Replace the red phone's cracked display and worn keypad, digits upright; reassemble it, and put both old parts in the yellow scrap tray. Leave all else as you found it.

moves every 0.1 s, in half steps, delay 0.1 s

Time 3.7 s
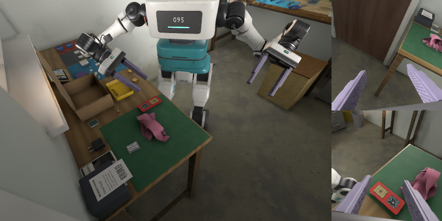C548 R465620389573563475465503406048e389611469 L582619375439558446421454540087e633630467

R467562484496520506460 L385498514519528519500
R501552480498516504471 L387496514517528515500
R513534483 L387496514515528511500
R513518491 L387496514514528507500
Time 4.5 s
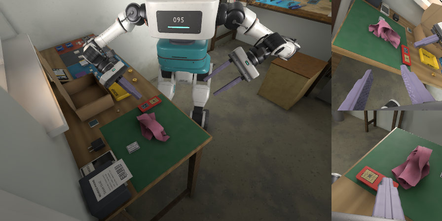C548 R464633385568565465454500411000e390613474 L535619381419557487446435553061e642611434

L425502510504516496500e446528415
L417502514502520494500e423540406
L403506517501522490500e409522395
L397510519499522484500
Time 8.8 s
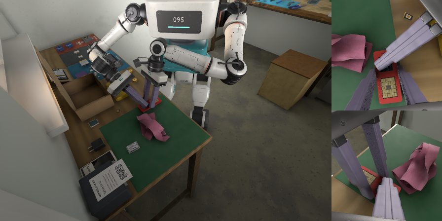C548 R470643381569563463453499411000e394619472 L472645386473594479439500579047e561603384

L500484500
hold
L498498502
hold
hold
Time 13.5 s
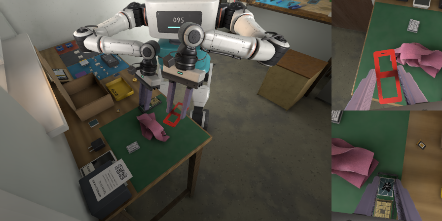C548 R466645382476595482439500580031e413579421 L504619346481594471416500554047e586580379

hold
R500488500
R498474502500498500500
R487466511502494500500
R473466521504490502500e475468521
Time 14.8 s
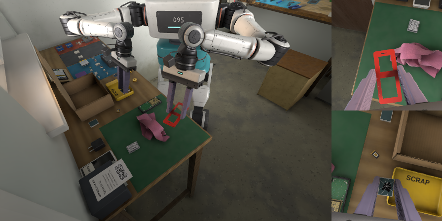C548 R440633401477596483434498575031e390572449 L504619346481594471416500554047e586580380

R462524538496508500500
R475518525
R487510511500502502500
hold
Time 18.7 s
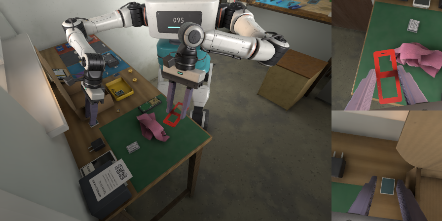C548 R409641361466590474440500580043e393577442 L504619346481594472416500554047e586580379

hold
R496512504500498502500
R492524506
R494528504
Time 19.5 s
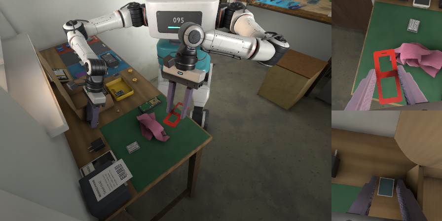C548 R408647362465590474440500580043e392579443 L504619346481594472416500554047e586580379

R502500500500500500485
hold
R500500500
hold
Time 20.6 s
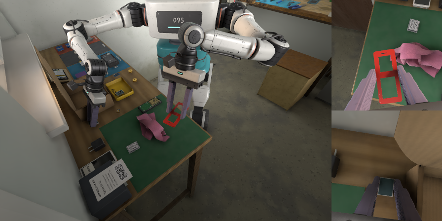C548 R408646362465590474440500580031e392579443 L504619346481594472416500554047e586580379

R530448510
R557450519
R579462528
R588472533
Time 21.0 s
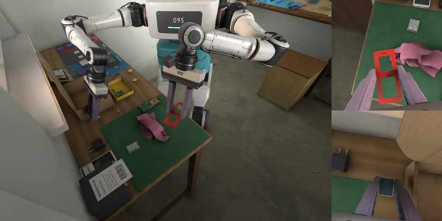C548 R417635365465590473440500580031e394573441 L504619346481594472416500554047e586580379

R592482533
R595488531
R595492531
R594498533e544486454
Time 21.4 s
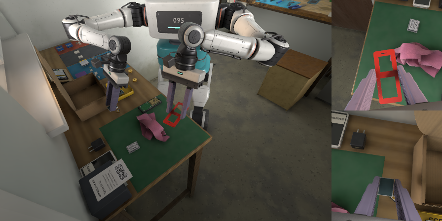C548 R438631372464590473440500580031e402572432 L504619346481594472416500554047e586580379

R594504533e550472455
R592514533e556472455
R587524531e562474457
R563536523e548490468
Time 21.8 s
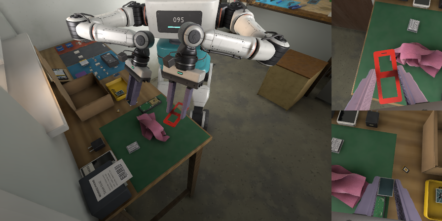C548 R459633379464590473440500580031e414566421 L504619346481594471416500554047e586580379

R537542514500498500500
R516540507
R504530500
R500516500
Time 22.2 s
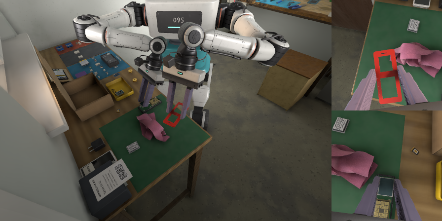C548 R466641382464589473439499579031e418569418 L504619346481594472416500554047e586580379

hold
R500500500
hold
hold
R502502498500500498500
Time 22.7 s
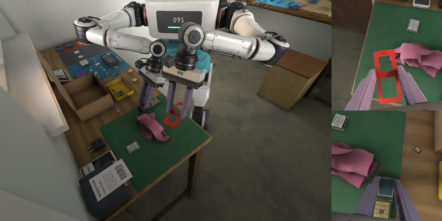C548 R466643382464590473439500579031e418569418 L504619346481594472416500554047e586580379

R502506496
R500506498
R500506500
R500506500
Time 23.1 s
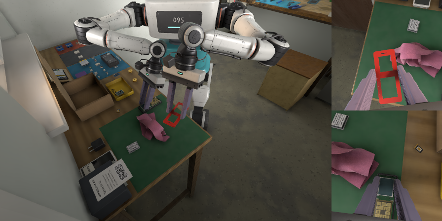C548 R466644382465590473439500579031e418570418 L504619346481594472416500554047e586580379

R500506500
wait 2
R500502500500500500510
R500502500500500500509
hold
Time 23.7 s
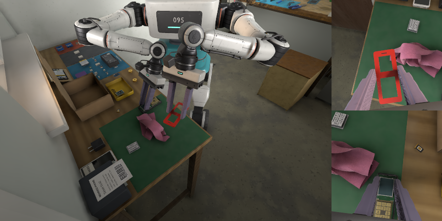C548 R466644382465590473439500579031e418570418 L504619346481594471416500554047e586580379

hold
hold
hold
R504494504500500500504
R513480511
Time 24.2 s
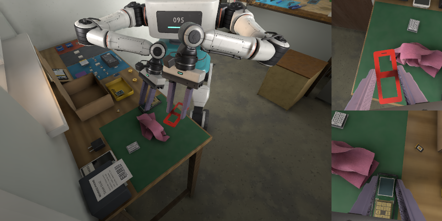C548 R466645382465590473439500579040e418570418 L504619346481594472416500554047e586580379

R529476522
R548486537
R546502536
R529518522
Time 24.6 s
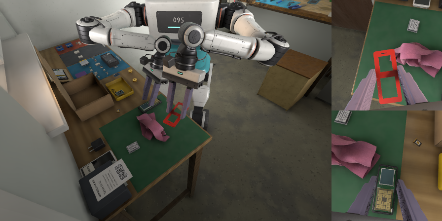C548 R473641387465590473439500579044e423569416 L504619346481594472416500554047e586580379

R512520507
R502512500
hold
hold
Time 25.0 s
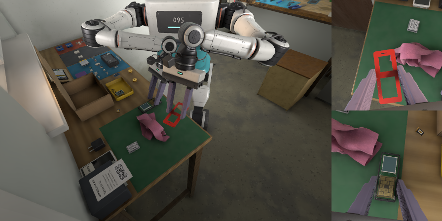C548 R477644389465590473439500579044e427571414 L504619346481594472416500554047e586580379

R500500500500500500482
hold
hold
hold
hold
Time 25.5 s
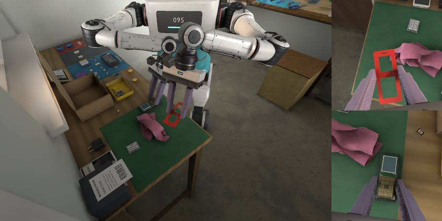C548 R477644389465590473439500579030e427571414 L504619346481594472416500554047e586580379

hold
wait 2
R500486500e498484502
R498472504e498464506
R485464515500508496500e487452515
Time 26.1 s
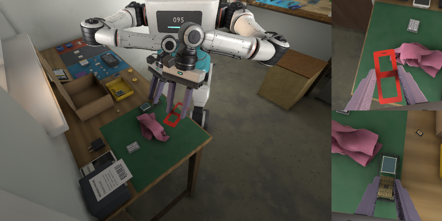C548 R476641390465590473439500579030e426567414 L504619346481594472416500554047e586580379

R468462528498518494500e463458526
R448464543498522492500
R431472557498526494500
R423478562498528496500e429480556
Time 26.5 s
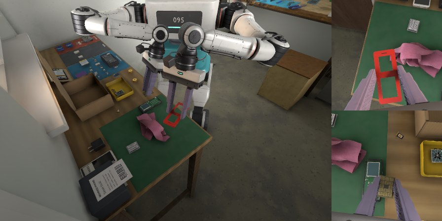C548 R468634397466591476450504587030e419561420 L504619345481594472416500554047e586580379

R423480562500528496500e432468567
R419482558504530498500e434478571
R413488554504534500500e436498573
R411504549506536502500e442512569
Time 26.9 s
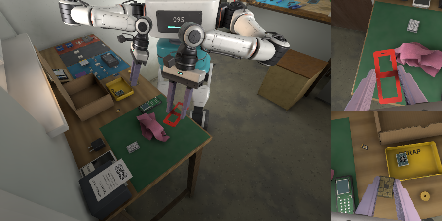C548 R448630412464592485474505596030e399557439 L504619346481594472416500554047e586580380

R413518548506538506500
R420530546506534508500
R428534544506530508500
R446528535504522506500
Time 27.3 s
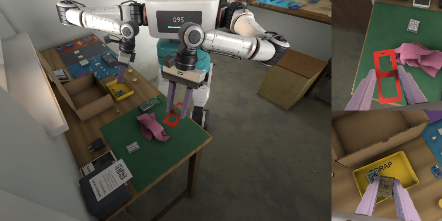C548 R430635422458591499500501600030e390563452 L504619346481594472416500554047e586580380

R465520522502514506500
R483508511502506504500
R496502504
hold
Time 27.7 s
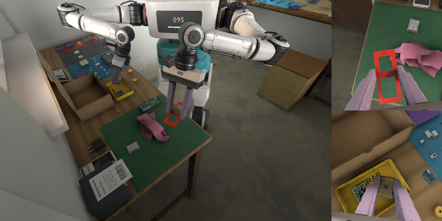C548 R425638425456590503506500600030e388565455 L504619346481594472416500554047e586580379

hold
R500516498
R500530500
R500532500498500500500
R500526500
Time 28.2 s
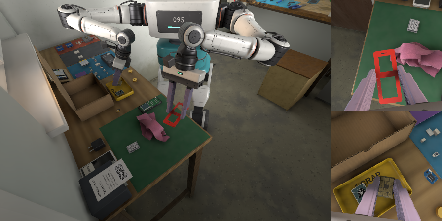C548 R425641425456590503506499600030e388567454 L504619346481594471416500554047e586580379

R502518500
R502512500500500500510
R500506500500500500509
hold
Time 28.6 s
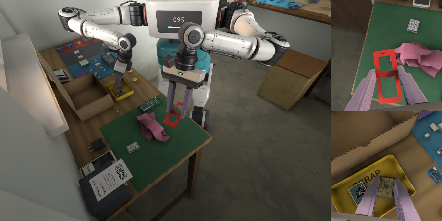C548 R425646425456590503506500600031e388569453 L504619346481594471416500554047e586580379

hold
hold
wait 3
R500482500500500500505
R502464496500498500500e502476504
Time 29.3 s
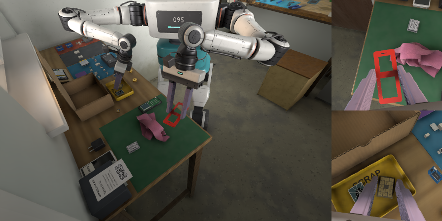C548 R425646425456590503506500600039e388568454 L504619346481594472416500554047e586580379

R513458477500494498500
R524464455500492496500
R534474430500490496500
R541482412498486496500
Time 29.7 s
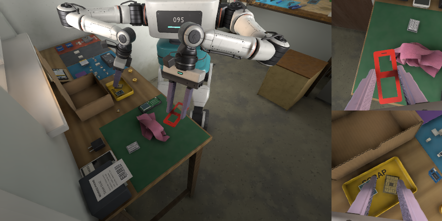C548 R428638420457590501503500600044e390564451 L504619346481594471416500554047e586580380

R543486404498486494500
R537486402498486494500e541486448
R533482400498484496500
R529480399498484496500
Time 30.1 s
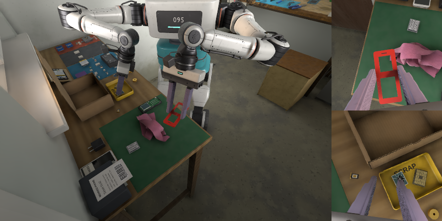C548 R436634400461592497493500600044e398561438 L504619346481594471416500554047e586580379

R527482397498482496500
R525482397498482498500
R523488397498482498500
R523496395498480498500
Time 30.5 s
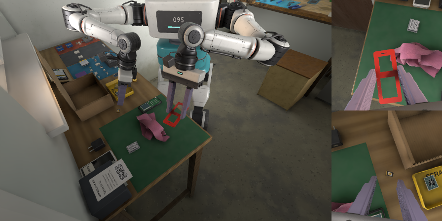C548 R443630377464593492480500598044e408560428 L504619346481594471416500554047e586580379

R525506395498478498500
R529516397498478498500
R531526401498480500500
R533534404498480500500
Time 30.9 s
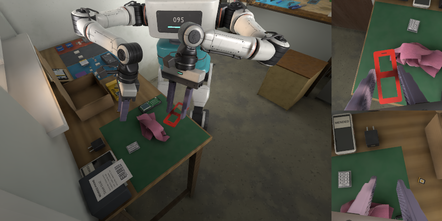C548 R450631352468594487464500593044e425564416 L504619346481594471416500554047e586580379

R533538410500480500500
R530538417500480500500
R523532437498484500500
R514522457498490500500
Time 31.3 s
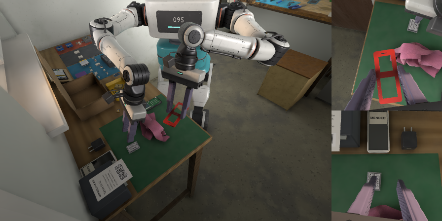C548 R457639333470594484451499587044e441571409 L504619345481594471416500554047e586580379

R505510476498494500500
R502504492
hold
hold
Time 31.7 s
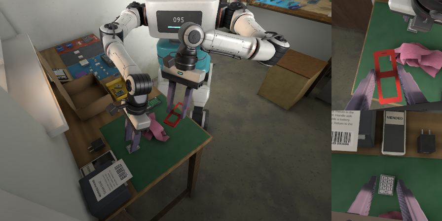C548 R459641329471594483448500585044e445573408 L504619346481594471416500554047e586580380

R496510500
R494520502
R496524502500498502500
R498518500
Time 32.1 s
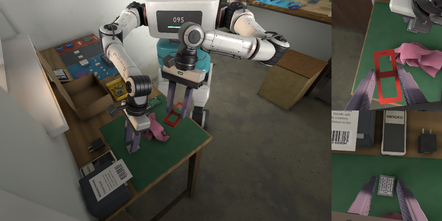C548 R458644329471594482447500585044e444574408 L504619346481594472416500554047e586580379

R500514500
R500510500
hold
hold
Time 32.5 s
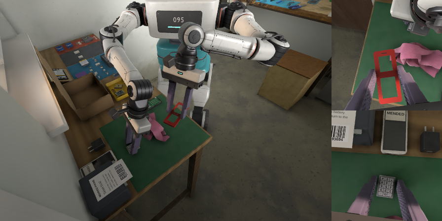C548 R458647329471594482447500585044e444575408 L504619346481594472416500554047e586580379

R500498500500500500482
hold
R500500500
hold
hold
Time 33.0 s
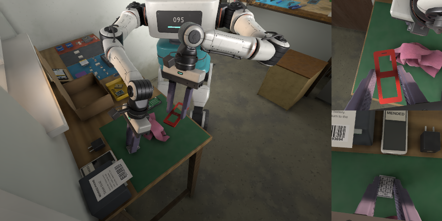C548 R458647329471594482447500585030e444575408 L504619346481594471416500554047e586580379

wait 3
R500488500
R500474500500496500500
R500462502500476500500
R500458506500452500500
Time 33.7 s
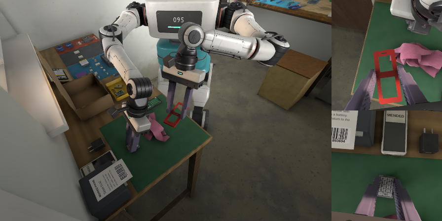C548 R458644329471594481446500584030e443574408 L504619346481594472416500554047e586580379

R501452516502434498500
R504452530502424498500
R510458545502420498500e412470545
R515468555502420498500
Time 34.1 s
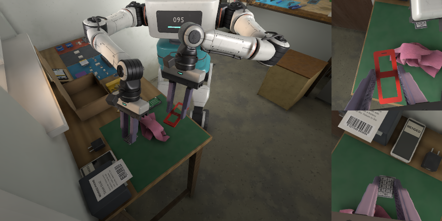C548 R458634333482594470414500550030e427567414 L504619346481594472416500554047e586580379

R521478563502418498500
R527488567502418500500
R530494570502420500500
R534500572504420498500
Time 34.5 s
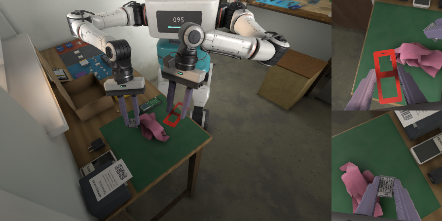C548 R463628346503594466401499490030e410565425 L504619346481594472416500554047e586580379

R534504572504418498500
R534506572502418498500
R534508572500418498500
R532512572500418500500e485518513
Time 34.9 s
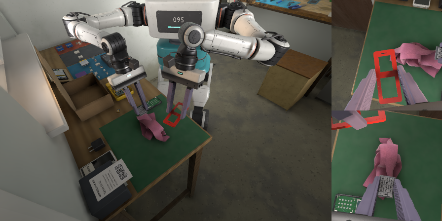C548 R471629364525594477431500428030e401570433 L504619346481594472416500554047e586580380

R528512570500418500500e494512506
R526514569502418500500
R523516565500418500500
R519518561500418498500
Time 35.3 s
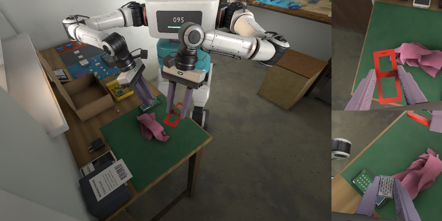C548 R477631378533594493479500402030e400572434 L504619346481594472416500554047e586580379

R513522555500418500500
R506526544500422500500
R501528528500432500500
R497530514500446500500
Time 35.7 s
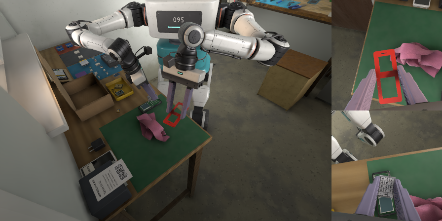C548 R480636390532594513539500408030e402577431 L504619346481594471416500554047e586580379

R498530506500470500500
R498526502e504506496
R500514500e500498500
R500504498498500502500
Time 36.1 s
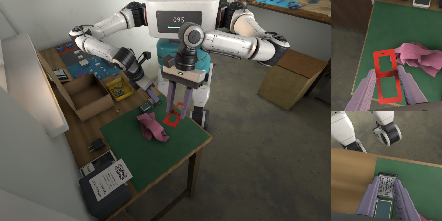C548 R479643392528594521561500421030e405580428 L504619346481594471416500554047e586580379

hold
R500500500500500500500
hold
R502502500500502498500
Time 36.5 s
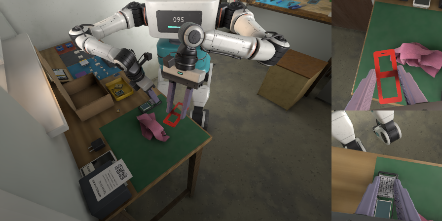C548 R479643392527594521562500421030e405580428 L504619346481594472416500554047e586580379

R504506500502504498500
R504506500
R502506500
R500506500
